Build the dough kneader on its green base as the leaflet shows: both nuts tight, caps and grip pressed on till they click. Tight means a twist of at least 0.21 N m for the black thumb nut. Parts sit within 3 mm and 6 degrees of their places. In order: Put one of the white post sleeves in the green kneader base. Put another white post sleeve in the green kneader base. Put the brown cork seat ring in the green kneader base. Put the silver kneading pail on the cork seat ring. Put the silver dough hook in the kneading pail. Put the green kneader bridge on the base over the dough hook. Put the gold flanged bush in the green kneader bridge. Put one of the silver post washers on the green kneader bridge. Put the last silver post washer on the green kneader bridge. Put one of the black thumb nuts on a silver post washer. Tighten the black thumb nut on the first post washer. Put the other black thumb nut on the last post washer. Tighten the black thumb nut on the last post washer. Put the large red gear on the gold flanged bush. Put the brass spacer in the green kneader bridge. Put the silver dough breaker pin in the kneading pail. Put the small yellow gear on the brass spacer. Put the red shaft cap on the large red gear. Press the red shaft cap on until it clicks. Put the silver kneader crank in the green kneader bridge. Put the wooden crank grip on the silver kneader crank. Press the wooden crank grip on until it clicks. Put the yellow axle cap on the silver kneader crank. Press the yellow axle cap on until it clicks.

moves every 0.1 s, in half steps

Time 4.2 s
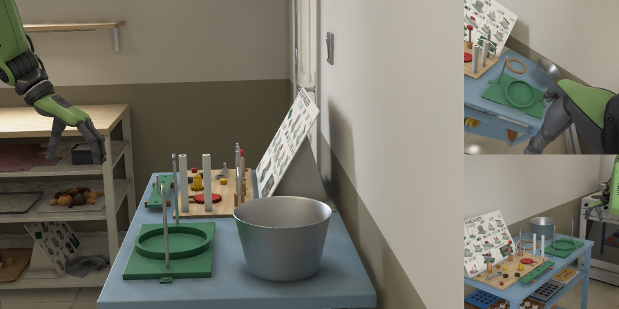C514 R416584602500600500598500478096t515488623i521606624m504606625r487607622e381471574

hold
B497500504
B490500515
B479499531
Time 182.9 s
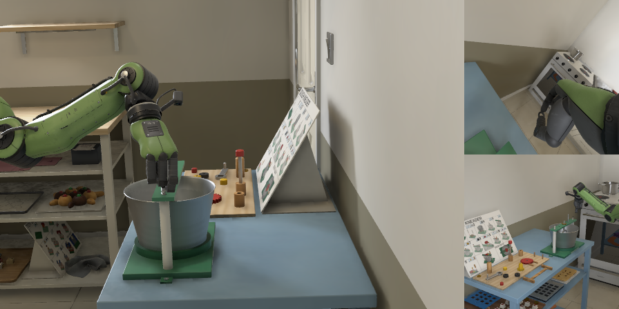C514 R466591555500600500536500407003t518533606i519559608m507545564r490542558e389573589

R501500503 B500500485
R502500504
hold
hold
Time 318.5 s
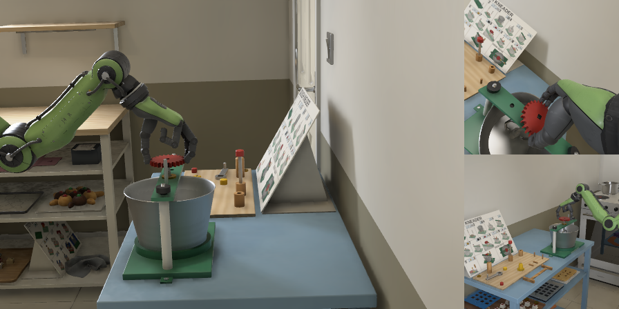C514 R464587608500600500599500512069t515505624i524590625m506589625r489543556e383581614

R504512500497496498500
R502514501497496501500
R500510500497496501500
R500508500497496501500
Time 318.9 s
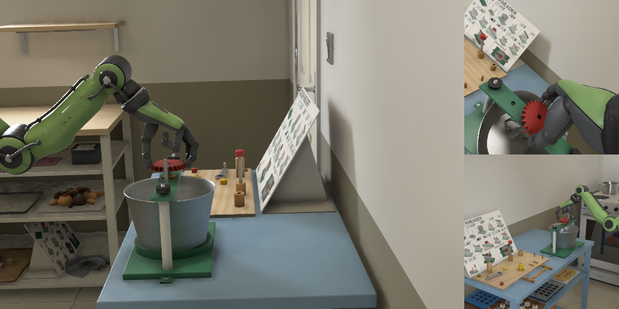C514 R464590608500600497599501516069t515505624i524590625m506589625r489543556e382581614

R500508500498496499500t502515499
hold
hold
R500500500500500500500
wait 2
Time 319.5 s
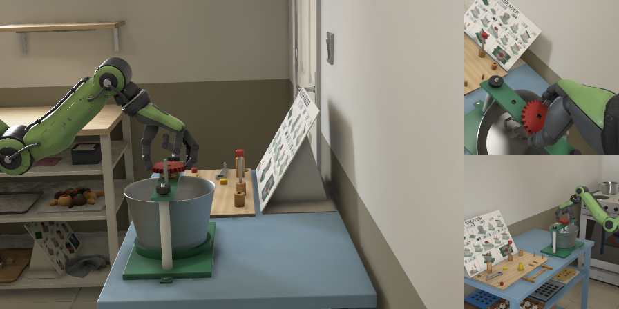C514 R464591608500600497599500517069t516505624i524590625m506588625r489543556e382582614

R499506502
R499512502
R500516500
R500514500t500515500
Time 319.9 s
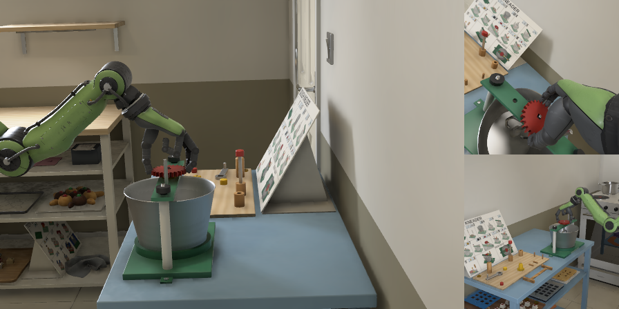C514 R464593608500600497599500517069t516505624i524590625m506588625r489543556e381583614

R500510500
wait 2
Rt500512500i500495500m500495499
Rt500504500i500498500m500498500
Rt500499500i500501500m500501500
Rt500498500i500502500m500502500
Rt500497500i500503500m500503500
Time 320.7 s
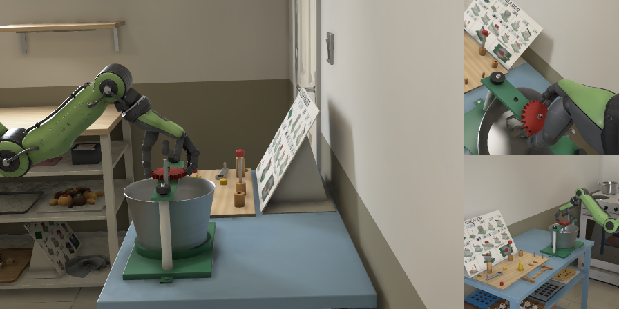C514 R464594608500600497599500517073t516503624i524592625m506590625r489543556e380584614

Rt500496500i500504500m500504500
Rt500494500i500505500m500506500r500498504
Ri500502500r500499505
Rt500498500r501499505
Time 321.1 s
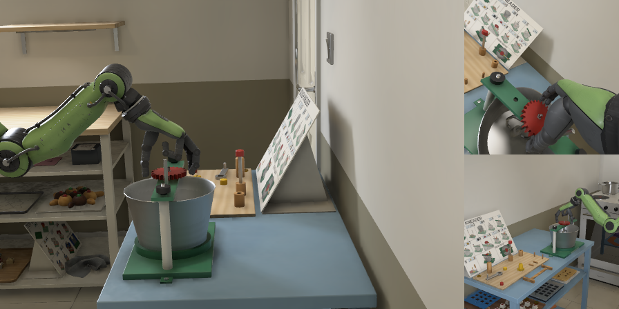C514 R464594608500600497599500517084t515497624i524596625m506596625r489542560e380584614

Rr501499505
Rr500499505
Rr500499504
hold
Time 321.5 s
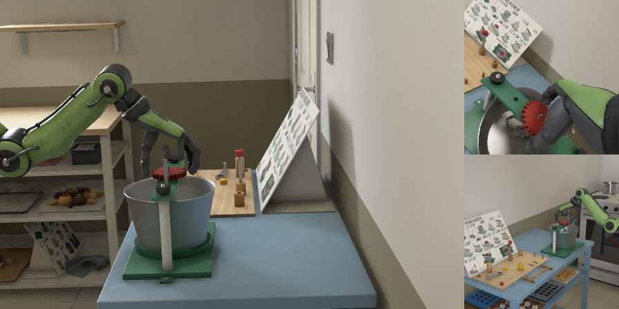C514 R464594608500600497599500517084t515497624i524596625m506597625r490541566e380584614

hold
R500496500
R500484500502504501500
R500468500504506500500
R500452500504506500500
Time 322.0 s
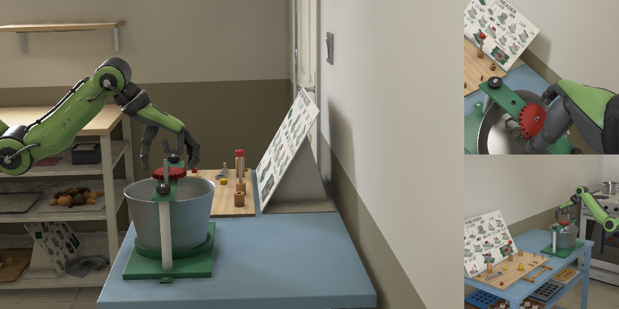C514 R464590608500600499599500514084t515497624i524596625m506597625r490541566e382582614

R500446500504506500500
R502450501
R500464500
R499480502
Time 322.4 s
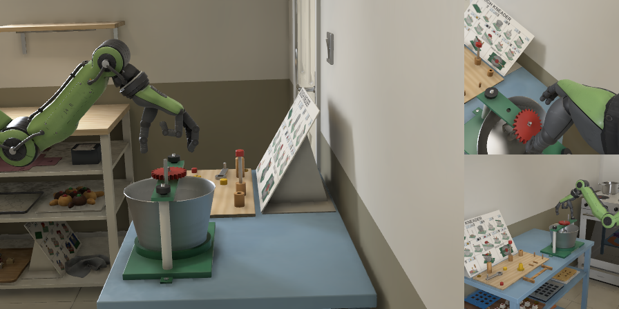C514 R464581608500600500599500512084t515497624i524596625m506597625r490541566e385577613

hold
hold
hold
B497500500
B486500500
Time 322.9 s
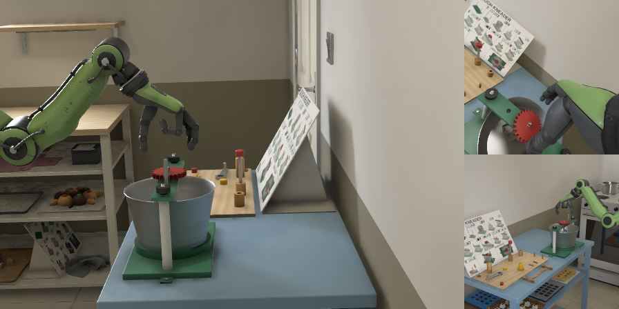C514 R464580608500600500599500512084t515497624i524596625m506597625r490541566e385577613

B472500498
B458501493
R490492501 B447501489
B440502491
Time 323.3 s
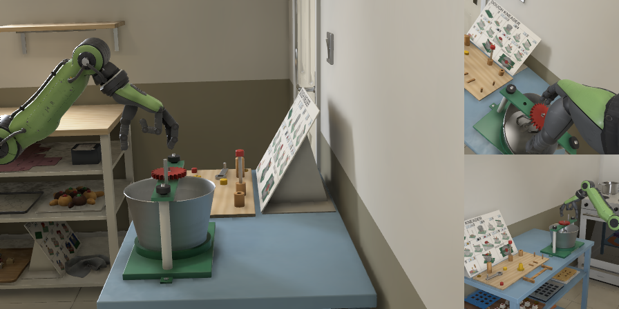C514 R450580614499600500599501513084t515497624i524596625m506597625r490541566e370577618

B437502492
B440502493
B446502496
B456502497
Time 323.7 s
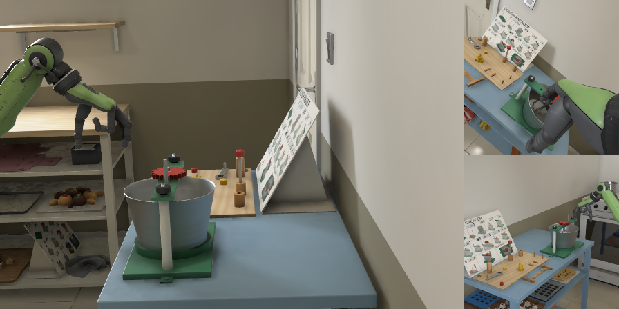C514 R424580619500600500599500512084t515497624i524596625m506597625r490541566e346577624

B468502499
B483502500
B497502504
B507502512
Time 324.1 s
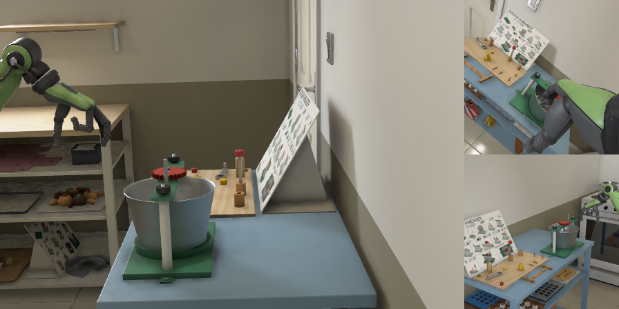C514 R415580621500600500599500511084t515497624i524596625m506597625r490541566e337577626

B515502523
R503502502 B521502534
B527503542
B533503550
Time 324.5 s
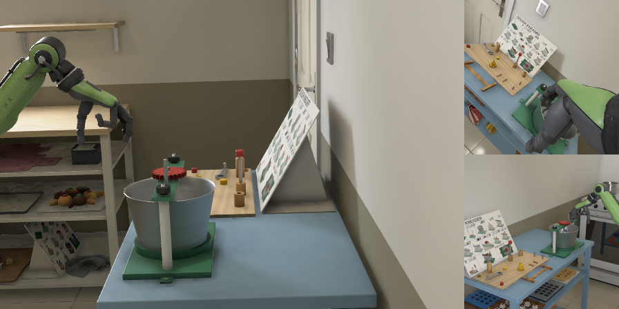C514 R428580634500600500598500521084t515497624i524596625m506597625r490541566e349577632

R503502502 B539503555
B543504562
B547504569
B550505575
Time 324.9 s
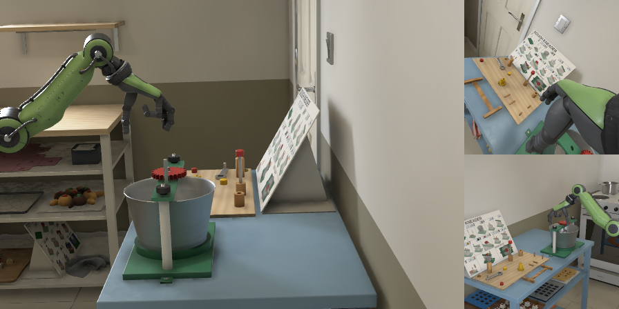C514 R450580663500600500592500539084t515497624i524596625m506597625r490541566e372577646

B552505577
R502500504 B553505580
B553505578
B552505577
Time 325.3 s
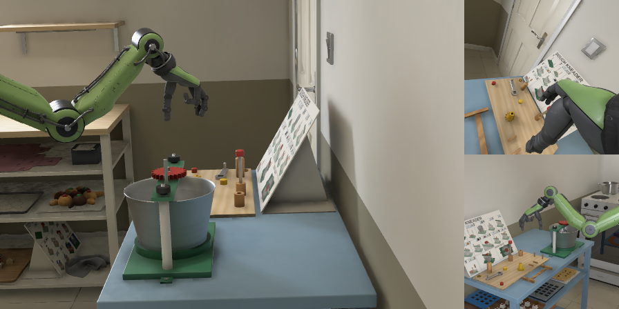C514 R469580705499600500580500560084t515497624i524596625m506597625r490541566e397576670

B550505574
B548504570
B545504564
R498498499 B541503557
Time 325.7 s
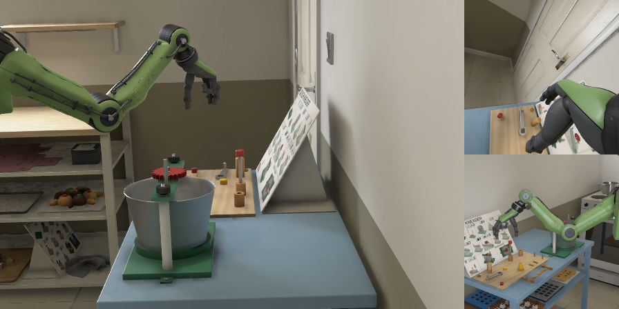C514 R476580748499600500565500576084t515497624i524596625m506597625r490541566e415576697

B535502549
R498498496 B529502540
B523501531
B518501521
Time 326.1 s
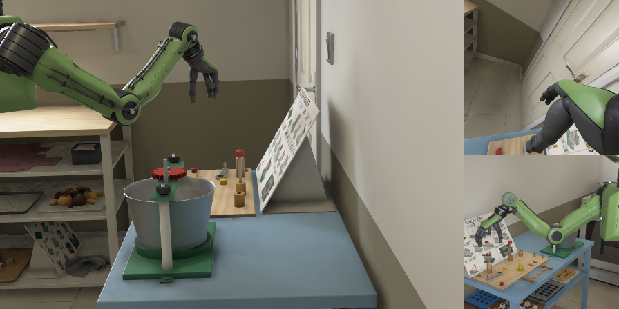C514 R476580774500600500553501585084t515497624i524596625m506597625r490541566e422577716

B511501511
R499498497
R498498496
hold
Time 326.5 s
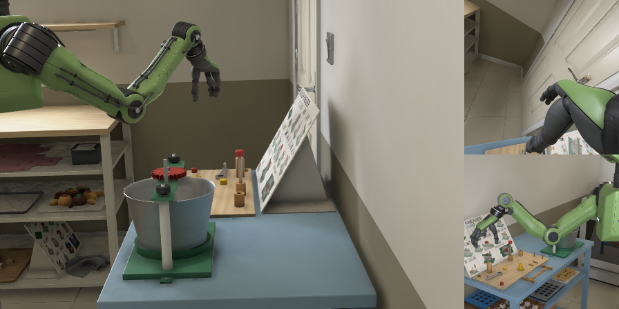C514 R477580778500600500552500585084t515497624i524596625m506597625r490541566e424577719

hold
hold
hold
hold
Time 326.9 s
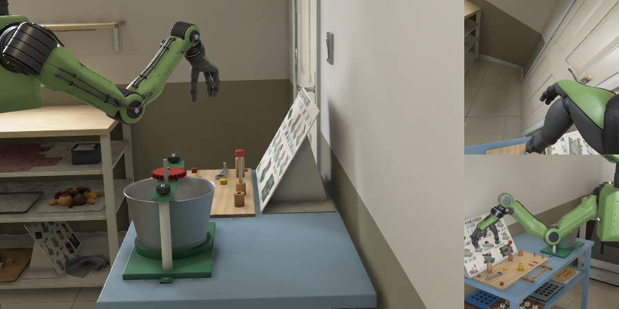C514 R477580778500600500552500586084t515497624i524596625m506597625r490541566e424577719

hold
hold
hold
hold
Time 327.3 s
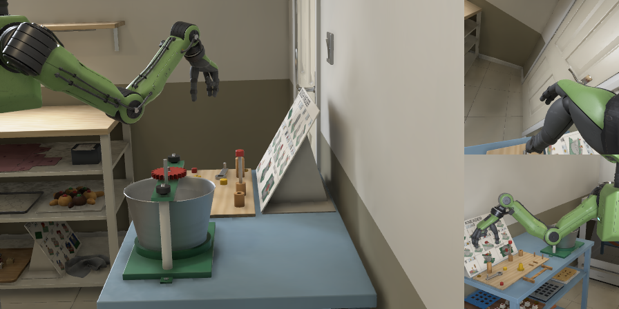C514 R476580778500600500552500586084t515497624i524596625m506597625r490541566e424577719

Rt500499500i499502500m500492499
Rt500496500i496505500m499469490
Rt499493499i493508499m499455472
Rt500492499i493507498m500458459
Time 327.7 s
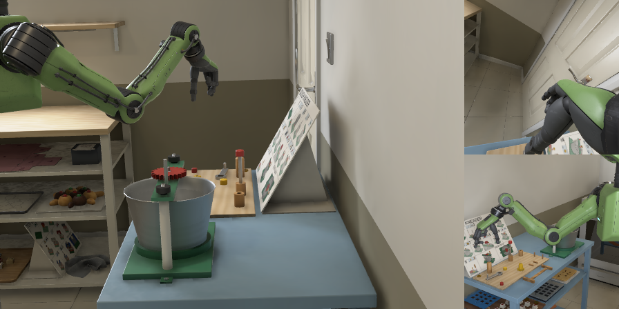C514 R476580778500600500552500586073t515492624i518603625m505558607r490541566e424577719

Rm501477460
Rm501492476
Rm501499491
Rm500500497
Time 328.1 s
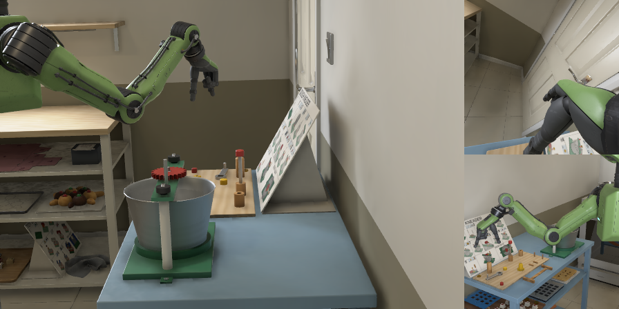C514 R476580778500600500552500586070t515488623i515601625m506544575r490541566e424577719

R504502498500502500500t500504501i500496500
R521510492500508500500t500511501i500489500
R543520485500514500500t500515501
R563530476500520500500t500513497
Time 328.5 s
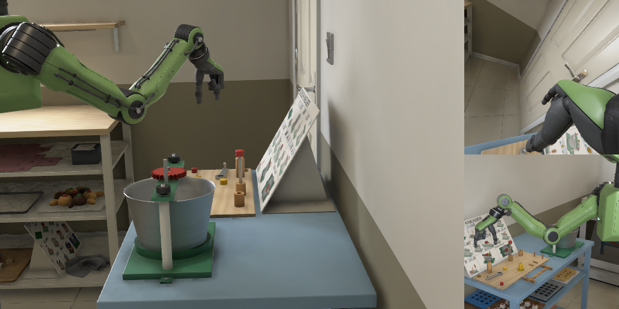C514 R482583776500600500558501582051t515500624i516590626m506544574r490541566e426577717

R575540467500524500500t500511492i500493489
R579548462500526500500t500513484i500488482
R575554460500526500500t500510486i500489484
R569564463501522498500t501511490i501491491
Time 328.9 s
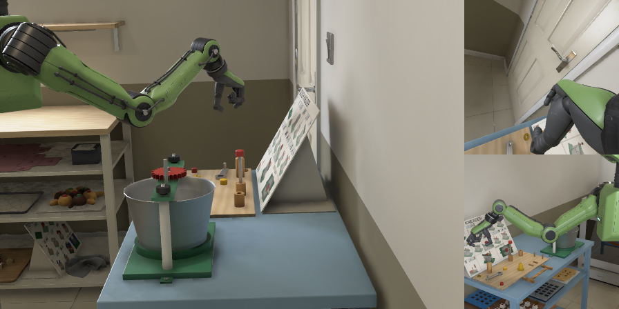C514 R498593769499600499572501570030t516515609i516577609m506544574r490541566e432578710

R558576468501518498500t500505496i500498498
R544586476500514500500t501506498i501496499m500500499r500500499
R531594482500510500500i501496500m501500500r500500501
R518598490m500500501
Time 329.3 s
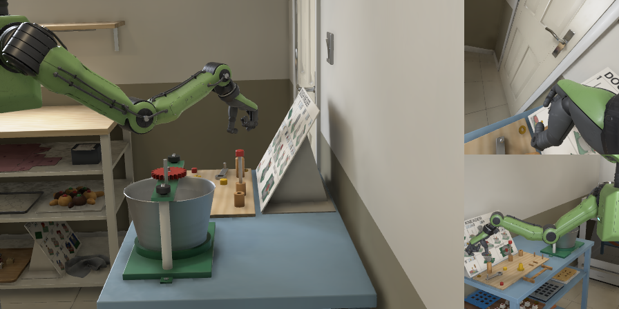C514 R506612764499600499578501563021t517522606i517572607m506544574r490540566e434581705

R508596495501502498500i500497500m500500501r500500501
R502588497t500501500
R501576498t500499500i500498500
R500556500t500502499i501495499m500500498r500500498
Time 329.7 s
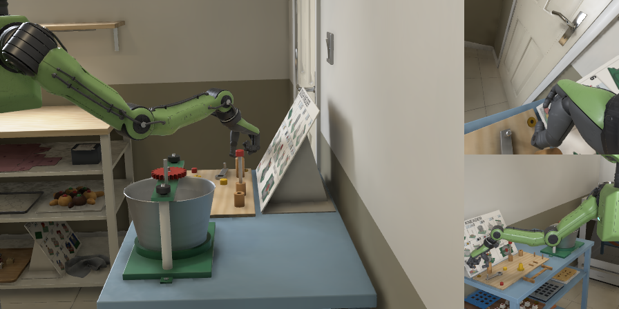C514 R507630764500600499578501563019t517523606i517569607m506544575r490541566e432585702

R500534500t500501500i500498500m500500499r500500499
R500516500500500500500i500502500
Rm500500501r500500501
hold
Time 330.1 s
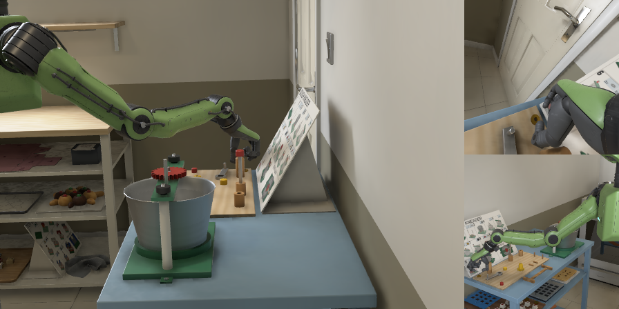C514 R507633764500600500578500562018t517524606i517570607m506544574r490540566e432585702

hold
hold
R500516500
R500532500
R500538500
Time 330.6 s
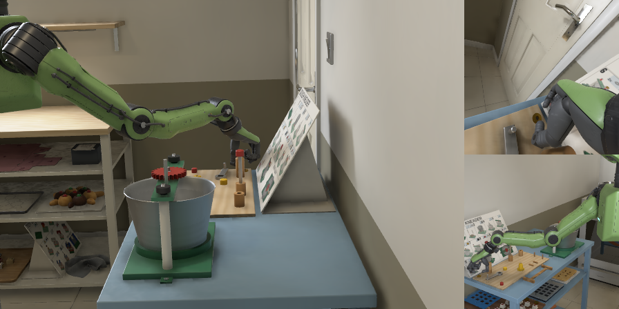C514 R507636764500600499578501562018t517524606i517570607m506544574r490541566e432585702

R502532501
R500520500
R500506500
hold
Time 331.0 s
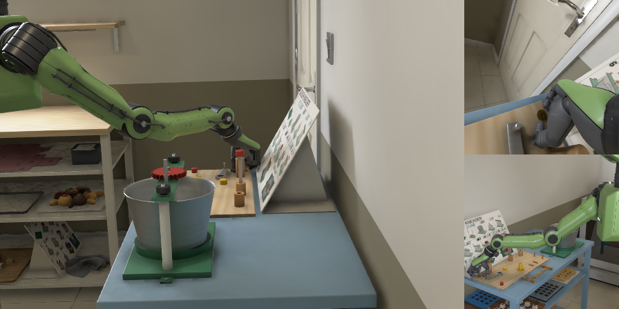C514 R507640764500600500578500562018t517524606i517570607m506544574r490541566e433585702

hold
Rt501505500i500496501
hold
Ri500496500
Ri500495500
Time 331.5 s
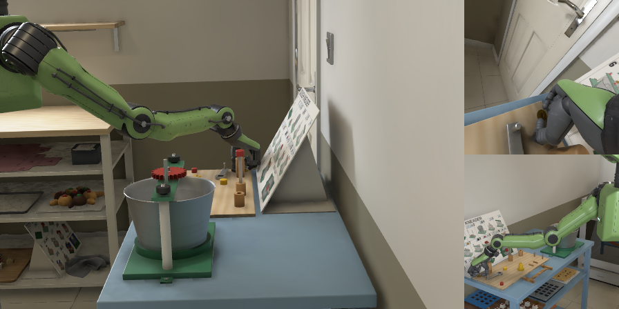C514 R507640764500600500578500562012t518528606i517567608m506544574r490541566e433585702

Rt500501500i501495500
Rt500501500
Rt500502500i501496500
Rt500503500i500496500
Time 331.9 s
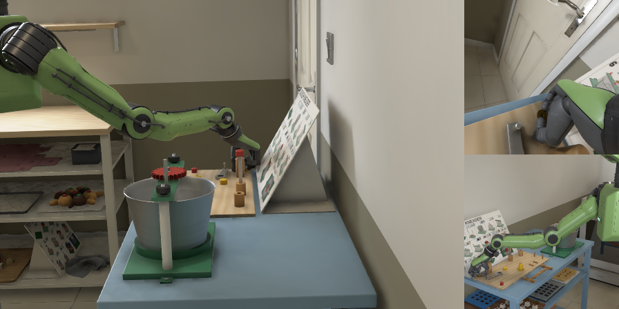C514 R507640764500600500578500562008t518530606i518562607m506544574r490541566e433585702

Rt500499500i499500500
Rt500501499i500498499m500500499r500500499
Rt500503498i500497498m500500497r500500497
hold
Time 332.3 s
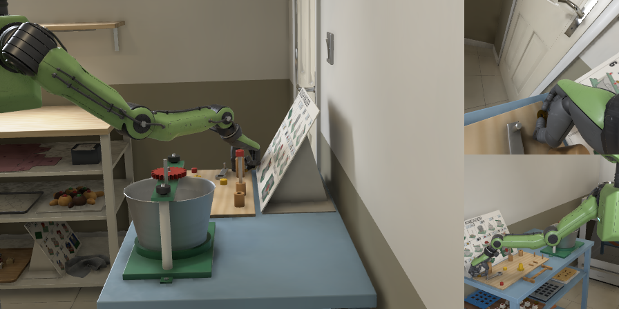C514 R507640764500600500578500562007t517530606i518562607m506544573r490541565e433585702

Rt501504499i501496499m500500497r500500497
Rm500500497r500500497
Rm500500497
Rt500503498m500500497r500500497
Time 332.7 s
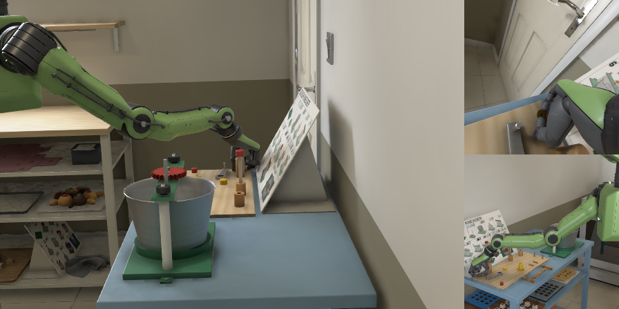C514 R507640764500600500578500562007t518531607i518562608m506544569r490541561e433585702

hold
R500498500m500500497r500501497
R500492500
R500484500
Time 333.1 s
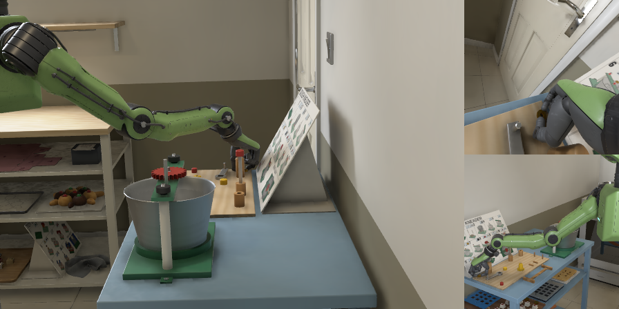C514 R507640764500600499578501562007t518531606i518562608m506544566r490541558e432585702

R502480501
R500470500
R502454501
R500434500
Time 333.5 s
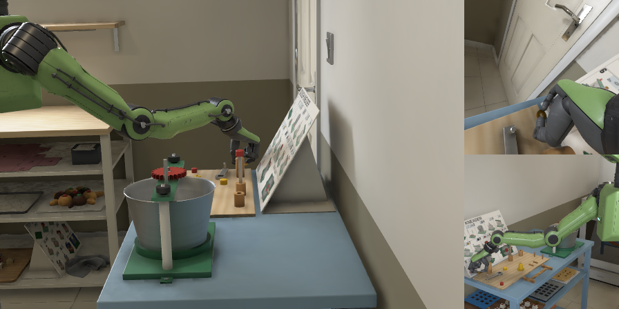C514 R507633764500600500578500562007t518531606i518562608m506544565r490542558e432585702

R499414502
R499402502m500501499r500501500
R500398500
R500400500
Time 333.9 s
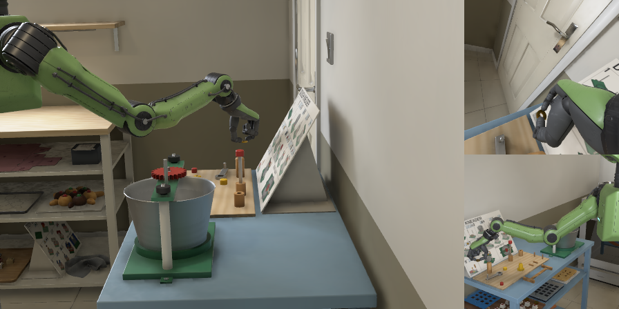C514 R507614764500600500578500563007t518531606i518562608m506545565r490542558e434583703

R502400501
R501402503
R499402502
R500416500
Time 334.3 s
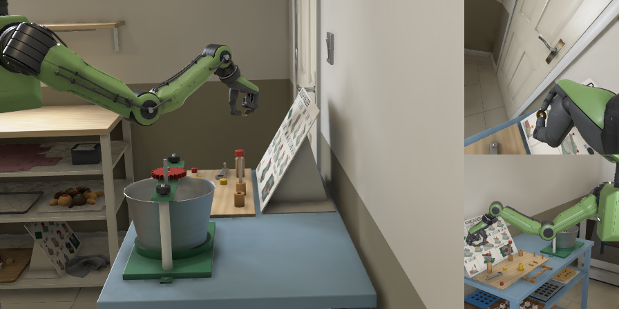C514 R507594764500600500578500563007t518531606i518562608m506545564r490542558e438575706

R500434500
R500460500
R500482500
hold
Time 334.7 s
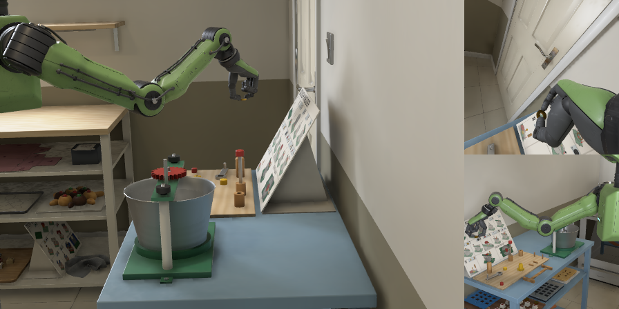C514 R507584764500600500578500563007t518531606i518562608m506545564r490543558e440570708

hold
hold
hold
B498500497
B493500489
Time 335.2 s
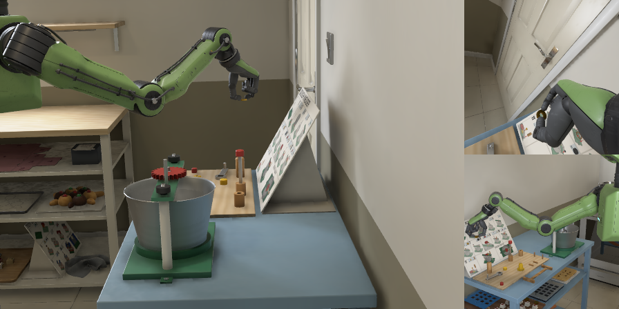C514 R508584762500600499579501562007t518531606i518562608m506545564r490543558e440570707

B486500477
B478501467
R496496495 B471501459
B464501453
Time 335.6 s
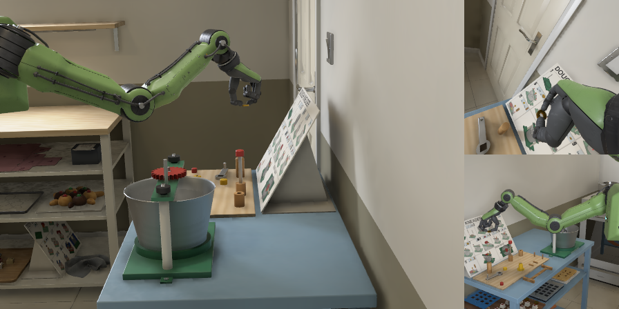C514 R508584735500600500586501551007t518531606i518562608m506545564r490543558e435570692

R497498498 B459501444
B456502436
B454502429
B452502426
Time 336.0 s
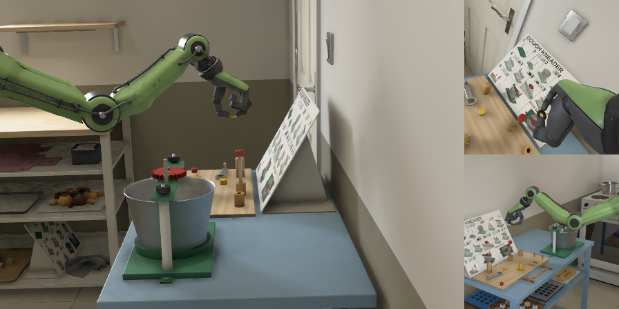C514 R498584690500600500595501533007t518531606i518562608m506545564r490543558e418571664

B452502426
B453502426
B456502429
B461502435
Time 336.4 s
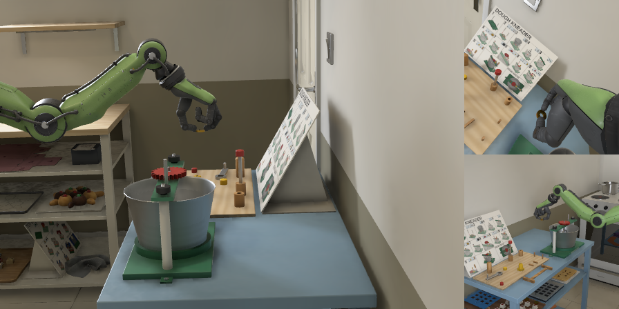C514 R477584647500600500599500511007t518531606i518562608m506545564r490543558e394571638

B466501443
Rt500502499i501495497 B472501454
R503502502 B478500465
R503502502 B485500476
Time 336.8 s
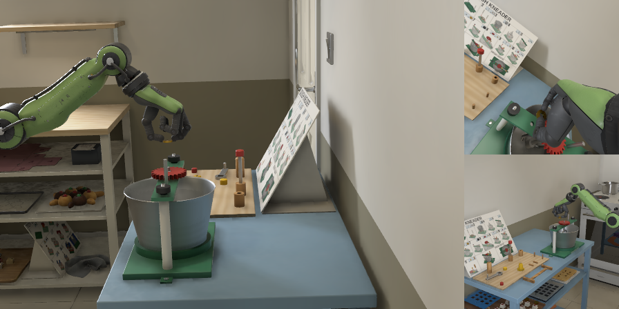C514 R462584625500600500600500499007t518531607i519562608m506545564r490543558e376571625

B493500488
R505502503
hold
hold
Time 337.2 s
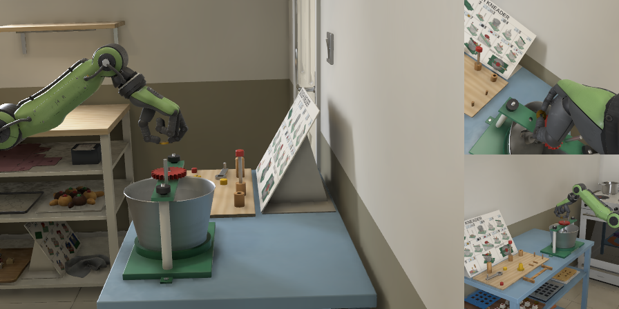C514 R461584623499600500600501498007t518531607i519562607m506545564r490543558e373571623

hold
hold
hold
hold
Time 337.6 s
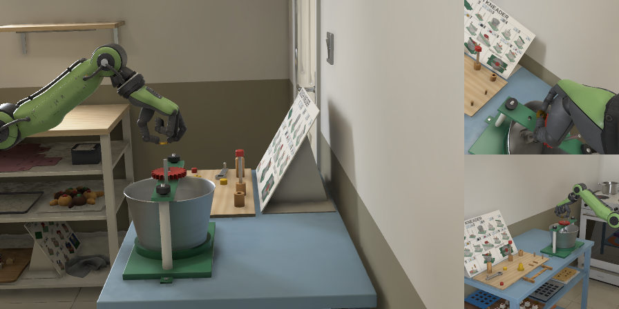C514 R461584623500600500600500498007t518531607i519562607m506545564r490543558e373570623

hold
hold
R500482488500504500500
R503470473500508500500
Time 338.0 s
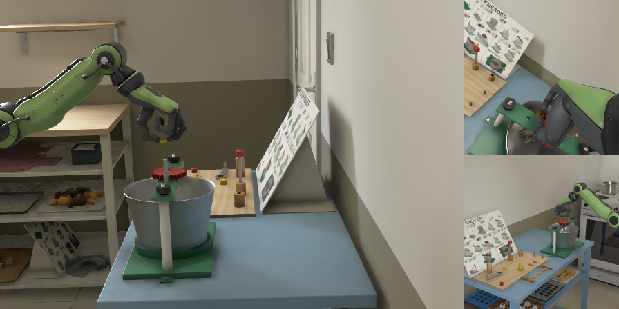C514 R461582621500600500600500496007t518531607i519562607m506545564r490543558e373570623

R507474448500514500500
R510490421500520500500
R511496405500524500500
R511498405500524500500
